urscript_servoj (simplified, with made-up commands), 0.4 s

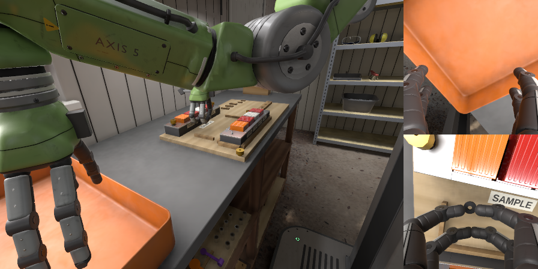R joints -33 26 29 36 144 110 -106, 539 94 905, 1 0 -100, 23 -97 0, 12, tips 19 -15 131, 18 14 131, -18 7 130, -18 -5 130. L joints 50 36 -4 78 124 143 -141, 413 598 967, 0 0 -100, 83 -56 0, 126, tips 18 74 147, 18 -74 147, -18 -74 147, -18 74 147. Torso joints 822. Base. Camera 155 652 1152, 52 -75 -40, -83 -55 -6
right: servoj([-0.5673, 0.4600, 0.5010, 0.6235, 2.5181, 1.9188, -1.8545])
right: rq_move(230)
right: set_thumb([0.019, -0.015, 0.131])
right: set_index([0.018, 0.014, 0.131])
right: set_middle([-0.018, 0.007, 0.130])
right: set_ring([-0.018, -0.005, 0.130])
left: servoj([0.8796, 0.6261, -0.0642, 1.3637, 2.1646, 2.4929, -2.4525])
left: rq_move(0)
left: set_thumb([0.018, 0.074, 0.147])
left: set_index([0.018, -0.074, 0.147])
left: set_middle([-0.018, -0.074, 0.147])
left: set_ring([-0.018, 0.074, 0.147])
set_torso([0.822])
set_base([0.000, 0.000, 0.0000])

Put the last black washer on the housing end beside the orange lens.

right: servoj([-0.6859, 0.2548, 0.6620, 0.8158, 2.4002, 2.1453, -1.4332])
right: rq_move(255)
right: set_thumb([0.019, -0.011, 0.129])
right: set_index([0.018, 0.007, 0.127])
right: set_middle([-0.018, 0.001, 0.127])
right: set_ring([-0.018, 0.000, 0.127])
left: servoj([0.8793, 0.6269, -0.0649, 1.3626, 2.1660, 2.4907, -2.4505])
set_base([0.000, 0.000, 0.0003])
